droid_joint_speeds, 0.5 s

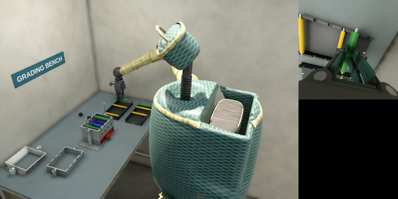R joints 114 56 34 76 114 60 4, 788 -627 85, 0 0 -100, 5 -100 0, 17. Torso joints 700. Base. Camera -201 869 1084, 38 -78 -50, -90 -43 -1

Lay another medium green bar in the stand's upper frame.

[0.12, -0.20, -0.01, 0.26, 0.00, -0.02, 0.38, 0.90, 0.000, 0.000, 0.000, 0.000]
